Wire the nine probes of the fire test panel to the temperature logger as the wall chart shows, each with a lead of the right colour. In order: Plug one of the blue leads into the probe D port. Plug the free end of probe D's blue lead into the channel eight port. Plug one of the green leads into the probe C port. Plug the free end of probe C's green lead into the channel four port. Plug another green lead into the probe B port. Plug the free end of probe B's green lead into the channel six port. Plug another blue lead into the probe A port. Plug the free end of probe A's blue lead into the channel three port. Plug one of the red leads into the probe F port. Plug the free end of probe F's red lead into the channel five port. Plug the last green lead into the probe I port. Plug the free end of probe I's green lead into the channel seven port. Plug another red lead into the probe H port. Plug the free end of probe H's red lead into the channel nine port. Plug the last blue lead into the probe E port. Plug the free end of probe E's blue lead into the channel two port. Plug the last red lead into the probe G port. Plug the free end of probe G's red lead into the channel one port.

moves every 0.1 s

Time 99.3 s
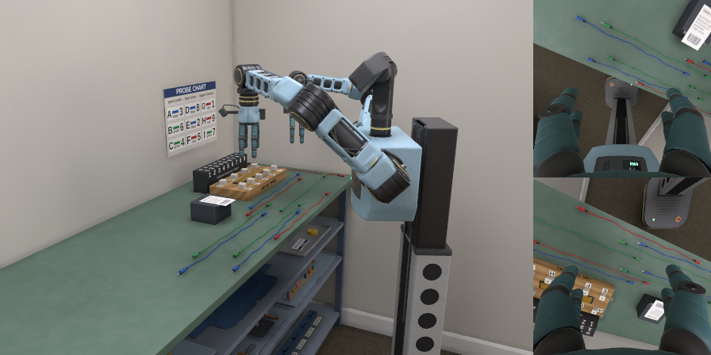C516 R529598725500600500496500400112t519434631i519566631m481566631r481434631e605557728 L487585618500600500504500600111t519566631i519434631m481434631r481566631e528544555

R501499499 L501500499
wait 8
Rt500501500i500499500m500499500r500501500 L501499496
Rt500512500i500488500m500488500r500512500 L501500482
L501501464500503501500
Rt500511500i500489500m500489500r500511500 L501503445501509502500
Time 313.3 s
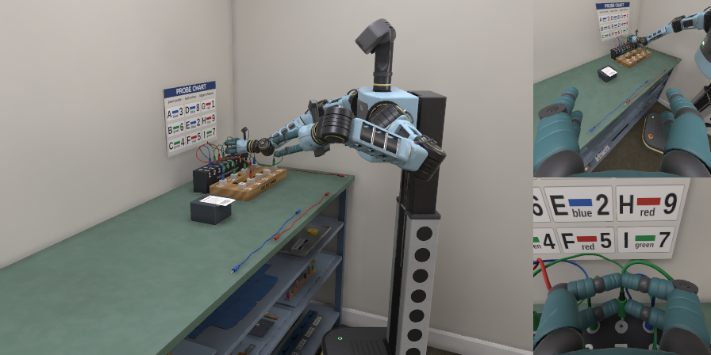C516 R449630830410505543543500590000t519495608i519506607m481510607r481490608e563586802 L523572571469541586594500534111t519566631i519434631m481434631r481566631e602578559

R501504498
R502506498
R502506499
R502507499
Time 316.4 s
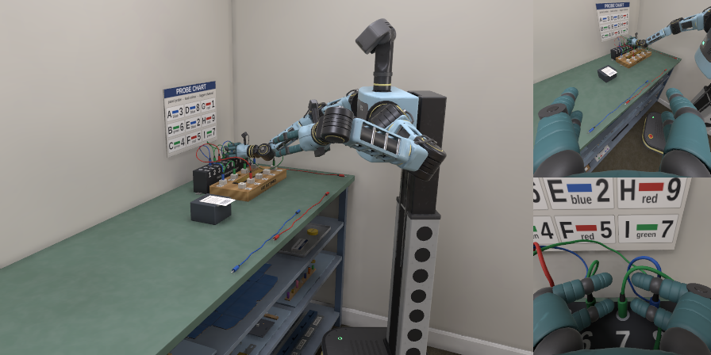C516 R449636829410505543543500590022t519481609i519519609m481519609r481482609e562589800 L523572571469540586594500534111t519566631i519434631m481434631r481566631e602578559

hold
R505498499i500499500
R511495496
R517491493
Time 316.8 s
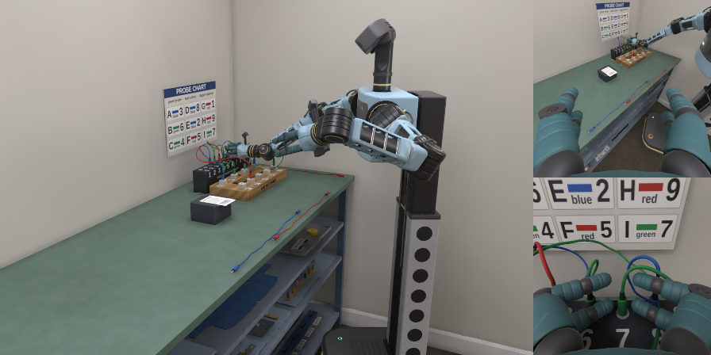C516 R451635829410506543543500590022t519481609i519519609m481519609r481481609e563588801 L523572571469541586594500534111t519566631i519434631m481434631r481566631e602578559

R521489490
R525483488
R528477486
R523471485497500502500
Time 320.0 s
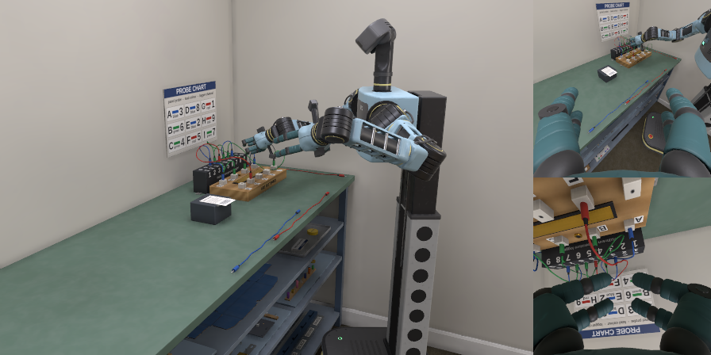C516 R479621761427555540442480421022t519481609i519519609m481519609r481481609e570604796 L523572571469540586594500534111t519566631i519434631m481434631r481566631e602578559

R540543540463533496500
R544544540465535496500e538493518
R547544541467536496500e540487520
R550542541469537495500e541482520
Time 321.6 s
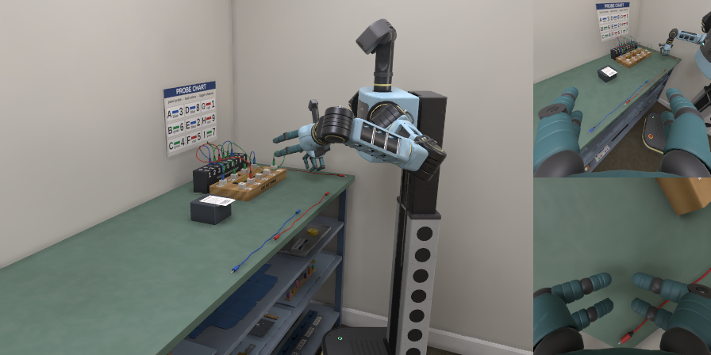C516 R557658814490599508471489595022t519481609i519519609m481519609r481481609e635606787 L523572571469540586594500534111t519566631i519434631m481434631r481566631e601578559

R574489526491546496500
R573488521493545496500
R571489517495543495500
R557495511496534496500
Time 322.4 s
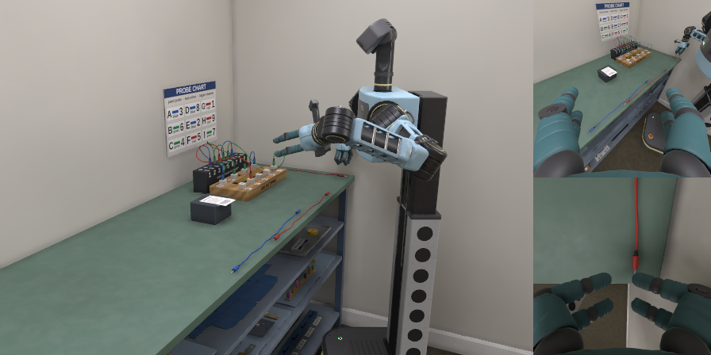C516 R592654824499600501543500590022t519481609i519519609m481519609r481481609e646608770 L523572571469540586594500534111t519566631i519434631m481434631r481566631e602578559

hold
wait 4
R499501500
hold
hold
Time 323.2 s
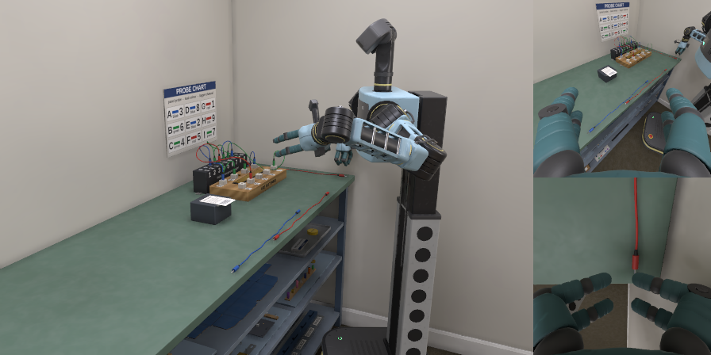C516 R592655824500600500543500590022t519481609i519519609m481519609r481481609e646608770 L523572571469540586594500534111t519566631i519434631m481434631r481566631e602578559

hold
R495504509t500505500i500495500m500495500r500505500
R489508517
R484516525499500500500t500505500e484502524
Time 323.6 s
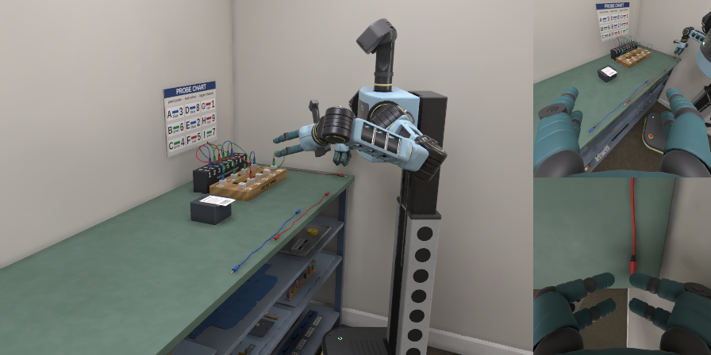C516 R590656827500600500543500590014t519485609i519515609m481515609r481485609e644609772 L523572571469540586594500534111t519566631i519434631m481434631r481566631e602578559

R482522526t500501500i500499500m500499500r500500501e482503523
R487528519t500503498i500496498m500496498r500504498e486504515
R493531510t500502500i500498500m500498500r500502500e491506505
R498528503t500503499i500496498m500496498r500504498
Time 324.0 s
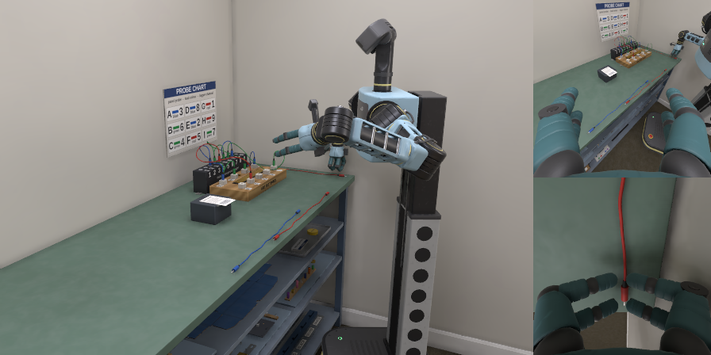C516 R585666833500600499543501590008t519488608i519512608m481512608r481488608e639610779 L523572571469541586594500534111t519566631i519434631m481434631r481566631e601578559

R500522500t500505498i500493496m500493496r500507496
R501517500t500501500i500499500m500499500r500501500
R501515500t500499501i500502502m500501502r500499502
R501511500m500504504
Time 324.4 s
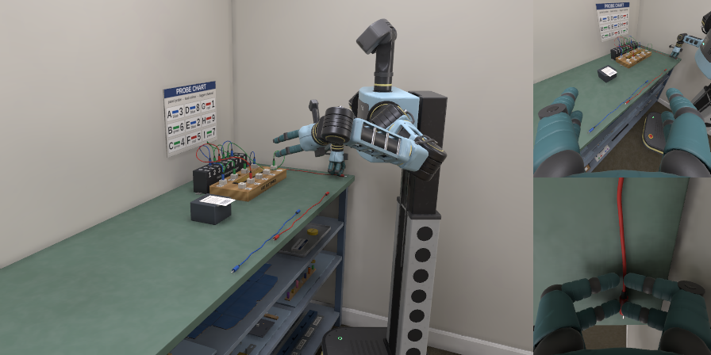C516 R585671832500600500543500590005t519489608i519510608m481506602r481490608e638611778 L523572571469540586594500534111t519566631i519434631m481434631r481566631e601578559

Ri500502502m500506507
Rm500509510
R501506501m500510511
Rm500513514
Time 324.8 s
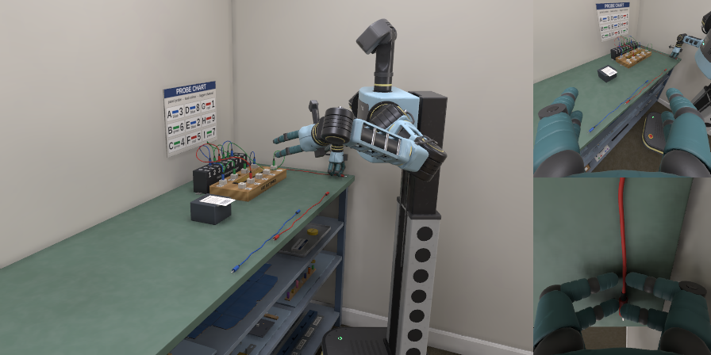C516 R585671832501600500543500590007t519488609i519512609m481505600r481489609e638612778 L523572571469540586594500534111t519566631i519434631m481434631r481566631e602578559

Rm500514515
Rt500505500i500495500m500504510r500505500
R501508501m500502509
Ri500495500m500502508r500505500
Rt500505500i500495500m500502508r500500499
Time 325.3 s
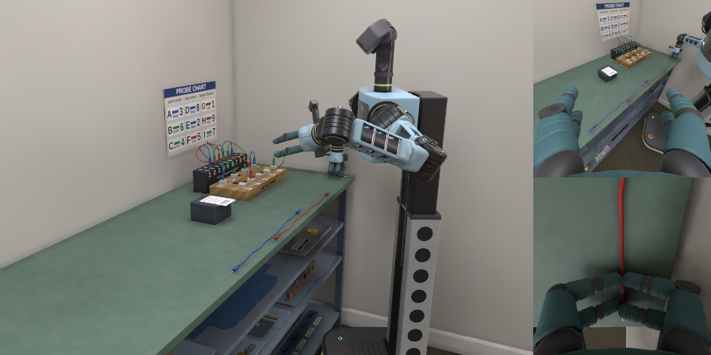C516 R585671832501600500543500590000t519493609i519508609m481503600r481490610e637612778 L523572571469540586594500534111t519566631i519434631m481434631r481566631e602578559

Rt500505500i500495500m500502509
Rt500505500i500495500
Rt500501499i500499499m500502509
R501506502r500501499
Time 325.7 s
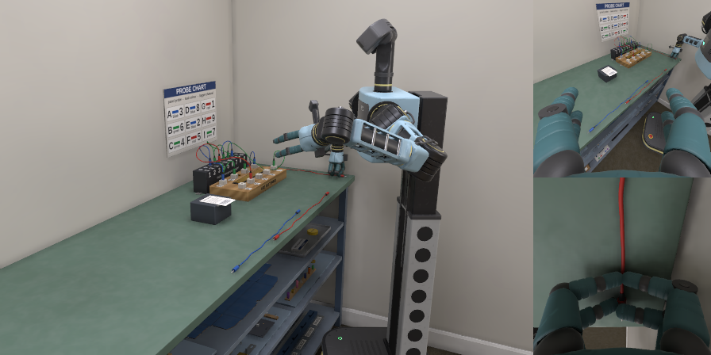C516 R585671832500600500543500590000t519494611i519507611m481500600r481488610e638612778 L523572571469540586594500534111t519566631i519434631m481434631r481566631e602578559

R501502502m500502509
R501496501m500502509
R501488499r500502499
R502482495
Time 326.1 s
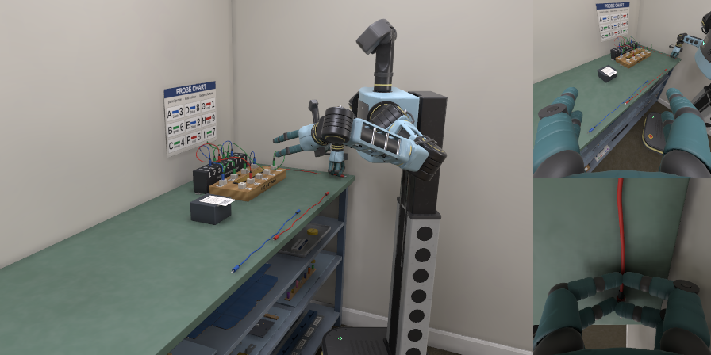C516 R585670832500600500543500590000t519494610i519508610m481500605r481487610e638611778 L523572571469540586594500534111t519566631i519434631m481434631r481566631e601578559

R497479486499498502500t500504497i500494496m500500501r500506496
R488481474497494504500t500504497i500493495m500498498r500507495
R476485462494489506500t500505497i500493495m500497497r500507495
R465489453491484508500i500493495m500497497r500507496
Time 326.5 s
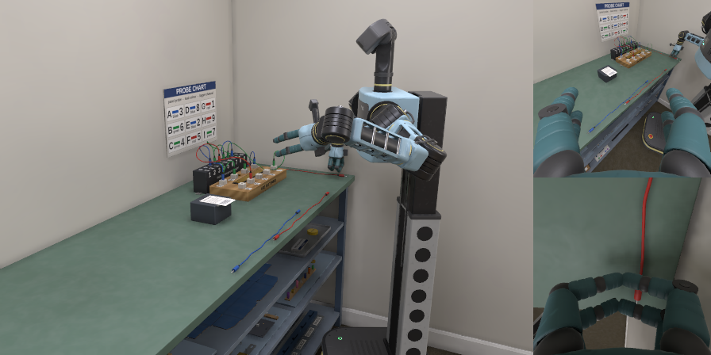C516 R582663825497600497538504592000t519495609i519506609m481501607r481489609e640611775 L523572571469540586594500534111t519566631i519434631m481434631r481566631e601578559

R458490447488479510500t500505497i500493495m500496497r500507496e495505499
R454490443486475511500t500505496i500492494m500495496r500507495e492505503
R454488441486472511500t500504497i500493495m500497497r500505496
R454486440485469512500t500501499i500498498m500501500r500501499
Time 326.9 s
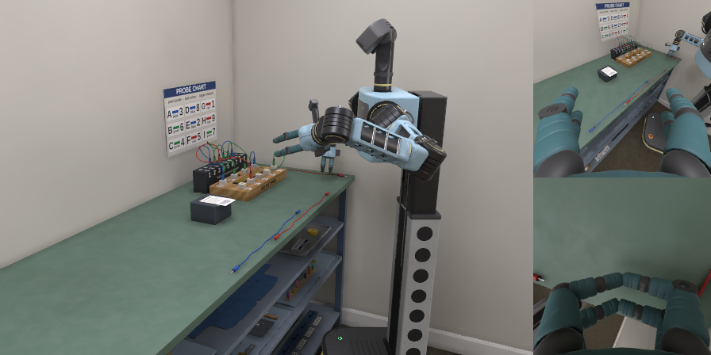C516 R568660806489598482511519597000t519495609i519506609m481501607r481490609e638613775 L523572571469541586594500534111t519566631i519434631m481434631r481566631e601578559

R456483440485467513500t500500499
R457480440485465514500m500501500r500500499e481503517
R459477439486463516500i500498498e481497524
R462475439486461517500e477497525
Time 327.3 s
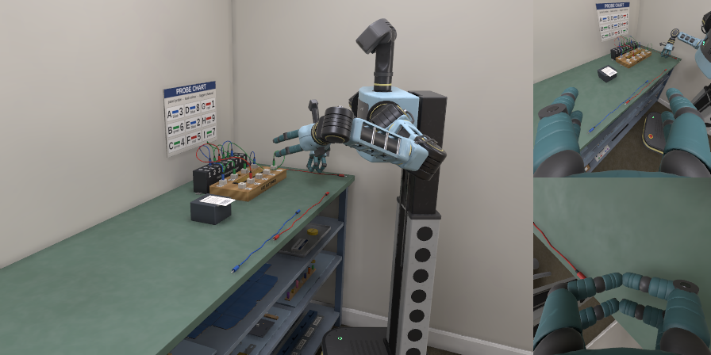C516 R553653785486591462470533590000t519494609i519507609m481503608r481489609e632614781 L523572571469540586594500534111t519566631i519434631m481434631r481566631e602578559

R465472438486460518500t500501499r500501499
R468469438486459519500m500499500r500502499
R470467438487460521500
R472466437487461522500
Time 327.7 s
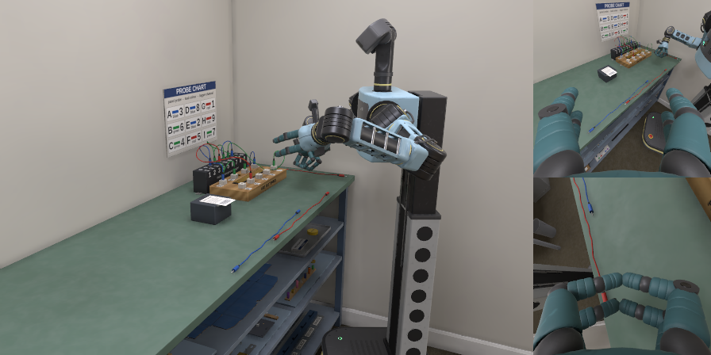C516 R542643763490582443427533560000t519494608i519507609m481503608r481490609e621615788 L523572571469541586594500534111t519566631i519434631m481434631r481566631e602578559

R474466437486464522500
R476466436484468522500i500499499
R478466435482473521500m500498500r500502499
R480466434480478519500
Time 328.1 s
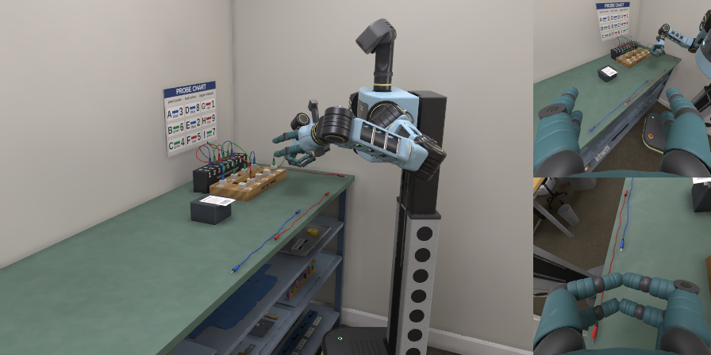C516 R533632741497570428404518522000t519494608i519507609m481503608r481490609e607618789 L523572571469541586594500534111t519566631i519434631m481434631r481566631e602578559

R482466434478484517500
R483466434476489514500e468522472
R485464434474493511500m500499499e473524466
R488462435473496508500e477523461
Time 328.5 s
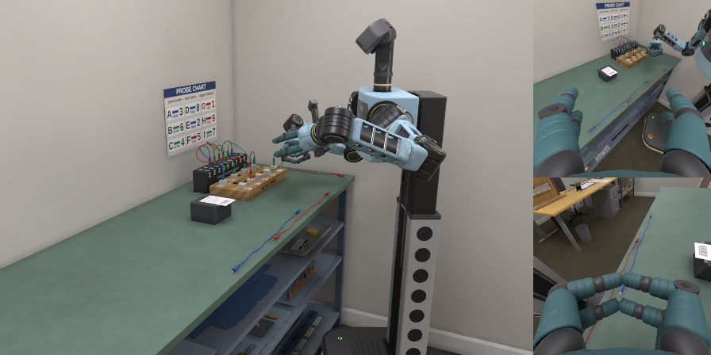C516 R527620718500549413400505503000t519494608i519507609m481503608r481490609e595625782 L523572571469541586594500534111t519566631i519434631m481434631r481566631e602578559

R492461436472497505500
R496461438472496503500
R501465445475495502500
R506473456480494502500
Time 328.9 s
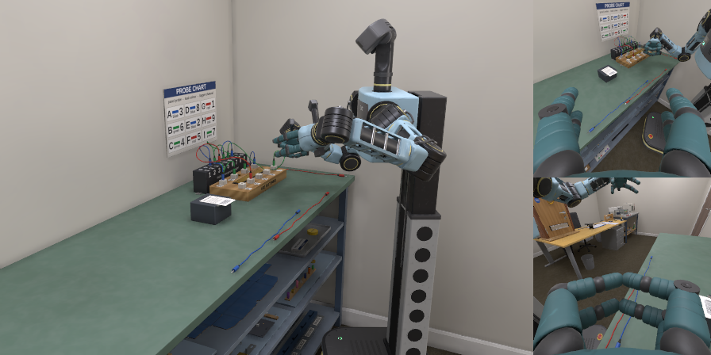C516 R525609699502524403400502498000t519494608i519507609m481503608r481490609e589631769 L523572571469541586594500534111t519566631i519434631m481434631r481566631e602578559

R507483471487495502500
R506492485
hold
R502499500498500500500
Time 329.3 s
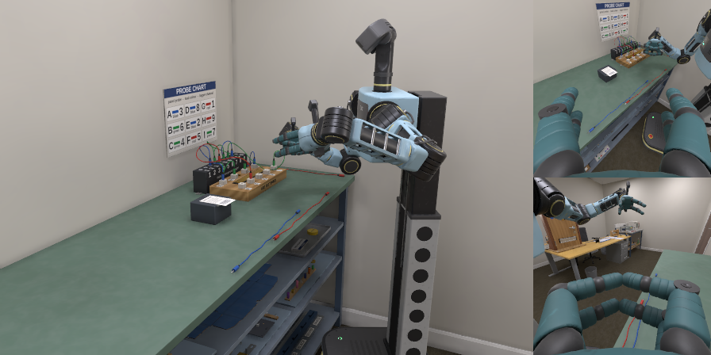C516 R527603689507510401400499493000t519494608i519507609m481503608r481490609e588633763 L523572571469540586594500534111t519566631i519434631m481434631r481566631e602578559

hold
hold
R501500501500500500500
R498503505501502499500e501500498
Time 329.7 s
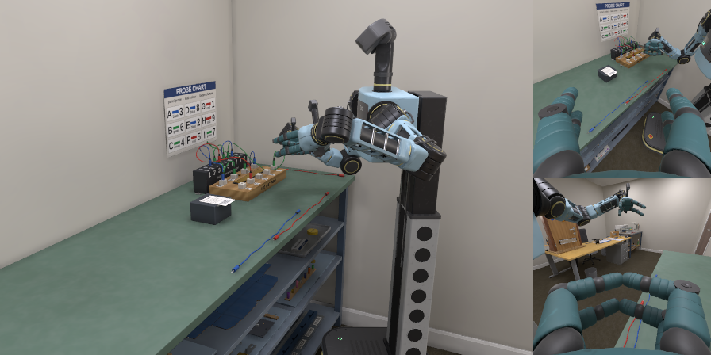C516 R527603689507509401400499493000t519494608i519507609m481503608r481490609e589633763 L523572571469540586594500534111t519566631i519434631m481434631r481566631e602578559

R492511515504506496500e506501499
R483525532508513492500e514501500
R476541553514521487500e523501502
R474558577519529480500e531500503
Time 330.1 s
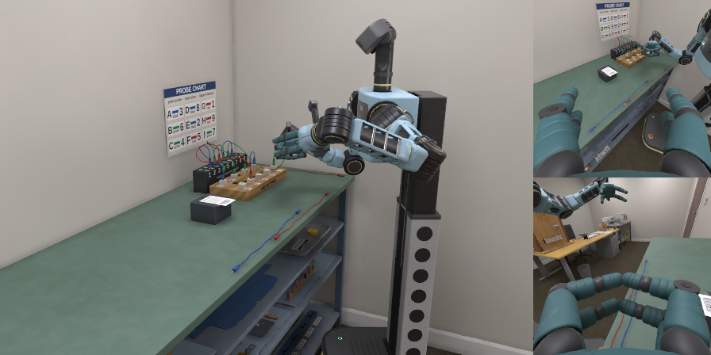C516 R520612700492519402401509509000t519494608i519507609m481503608r481490609e593633763 L523572571469540586594500534111t519566631i519434631m481434631r481566631e602578559

R480573602523536473500e539499503
R496585627527542466500e547496504
R521591648529548460500e552492505
R552588663531552455500i500498499e556487505
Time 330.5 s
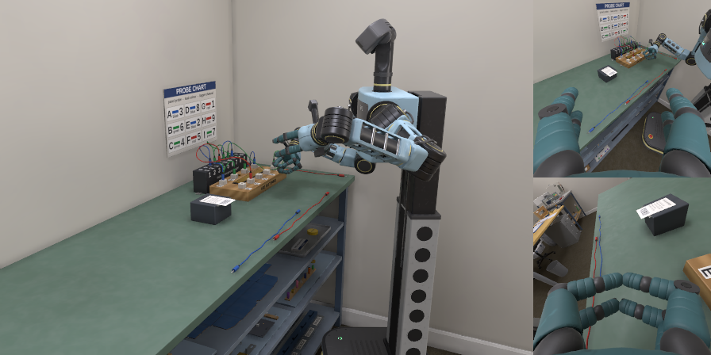C516 R519641743464554424427534559000t519494608i519507609m481503608r481490609e607632764 L523572571469540586594500534111t519566631i519434631m481434631r481566631e602578559

R585576668531554451500e557483505
R612557662530554451500e555478504
R629533647529553453500e551476503
R634511625527549457500e546475502
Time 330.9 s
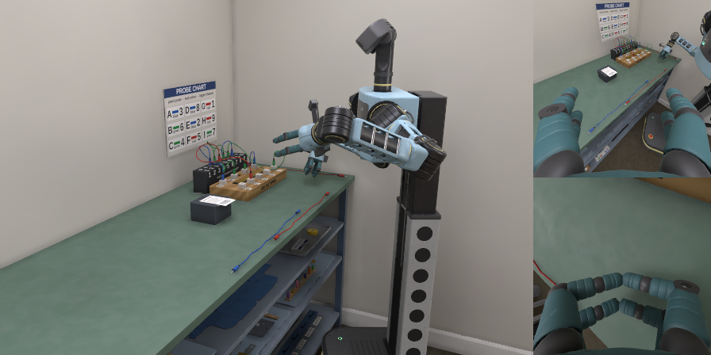C516 R554660797471591471496530595000t519494608i519507609m481503608r481490609e626626766 L523572571469540586594500534111t519566631i519434631m481434631r481566631e601578559

R626494599523543462500e538476502
R607484572519535470500e530479502
R579483547514526478500
R548488527509516486500
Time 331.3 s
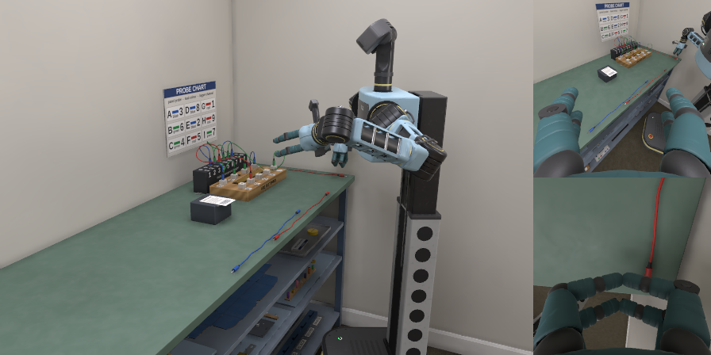C516 R589656822495600497540505592000t519494608i519507609m481503608r481490609e637619766 L523572571469540586594500534111t519566631i519434631m481434631r481566631e602578559

hold
R507498505
hold
hold
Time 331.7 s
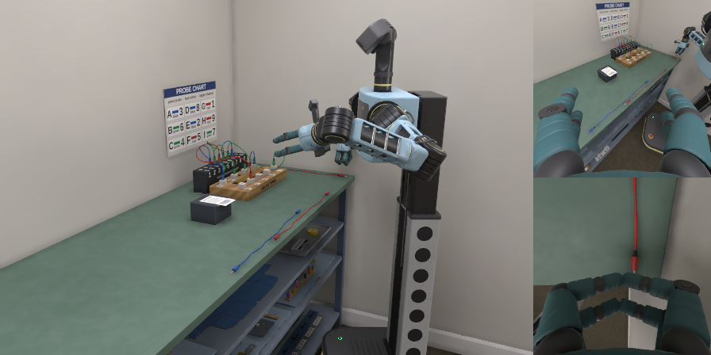C516 R592655824500600500544500590000t519494608i519507609m481503608r481490609e638618766 L523572571469540586594500534111t519566631i519434631m481434631r481566631e601578559

hold
R495503506t500499500i500499499m500500499r500501499e501495508
R489506512t500494501i500505500m500506501r500498500e500492516
R483512518t500488501i500511500m500513501r500493500e495494522
R481518521501501500500t500487500i500513500m500515501r500492500e489499521
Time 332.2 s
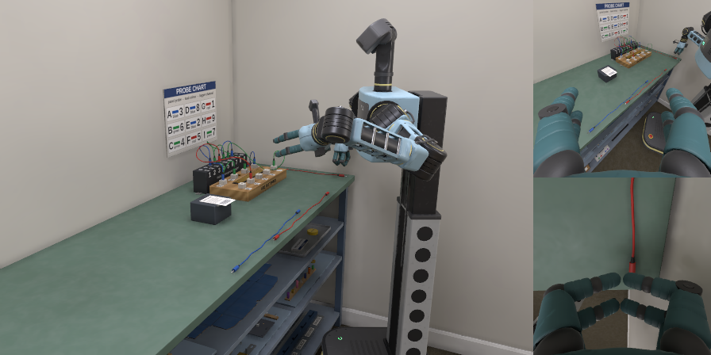C516 R590656826500600500544500590002t519491609i519509609m481505608r481489609e638616771 L523572571469540586594500534111t519566631i519434631m481434631r481566631e602578559

R485525516t500491500
R492528509i500505500
R498526503t500499500i500501500
R500522500
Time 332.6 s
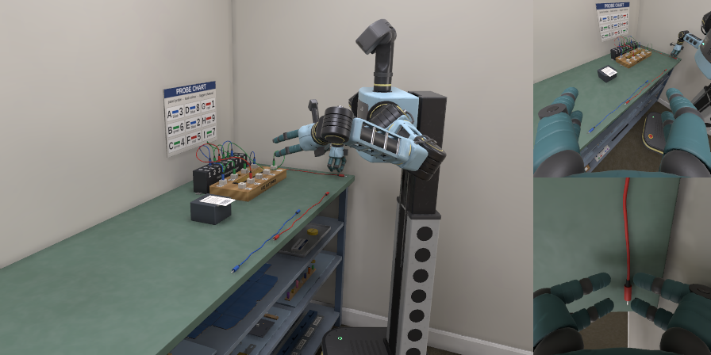C516 R585665831501600500544500590024t519480609i519520609m481518609r481482609e635617774 L523572571469541586594500534111t519566631i519434631m481434631r481566631e601578559

R501517500
R500514500t500501500i500499500
R500509501
hold
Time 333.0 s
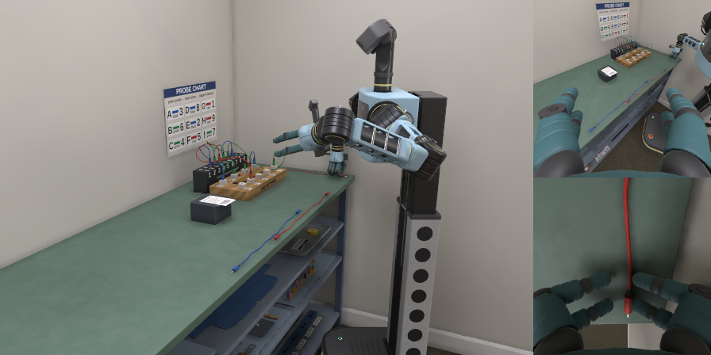C516 R585671831500600500544500590023t519481609i519519609m481519609r481481609e634618772 L523572571469540586594500534111t519566631i519434631m481434631r481566631e601578559

hold
hold
Rt500505500i500495500r500505500
hold
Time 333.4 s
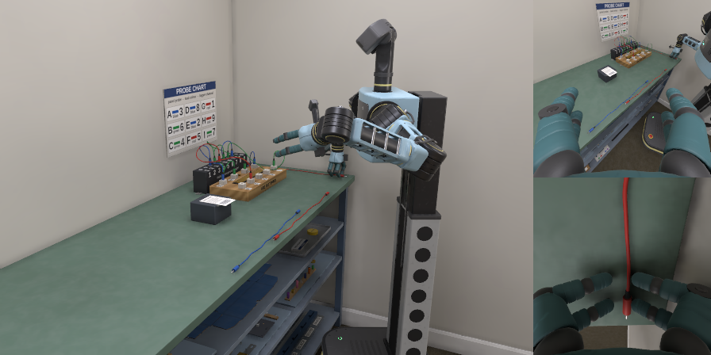C516 R585671831500600501544499590018t519483609i519517609m481519609r481483609e634618772 L523572571469540586594500534111t519566631i519434631m481434631r481566631e601578559

Rt500505500i500495500r500505500
Rt500501500i500499500m500499500r500501500
Rt500503498i500496497m500494497r500504497
Rt500502500i500498500m500495500r500502500
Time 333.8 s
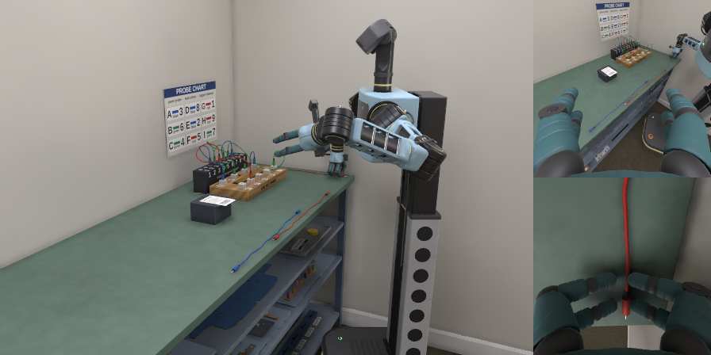C516 R585671831500600501544499590010t519487608i519513608m481516608r481487608e634618772 L523572571469540586594500534111t519566631i519434631m481434631r481566631e601578559

hold
Rm500496502
R500501500t500502498i500497498m500497498r500503498
R500503500t500501500i500500501m500498500r500500501
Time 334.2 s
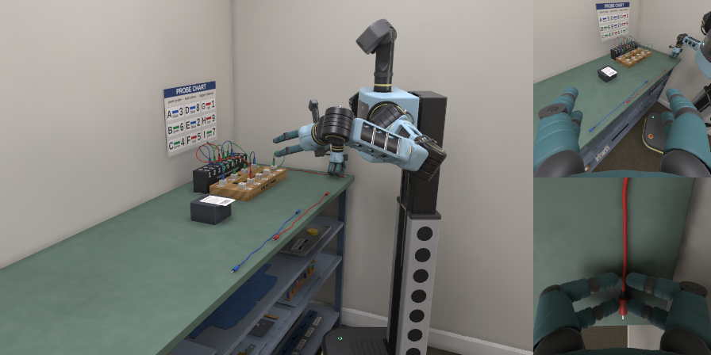C516 R585671831500600501544499590006t519489608i519511608m481512608r481489608e634618772 L523572571469540586594500534111t519566631i519434631m481434631r481566631e601578559

R500506500499500500500t500500501m500499501
Rt500499501
hold
hold
R500504501m500499501
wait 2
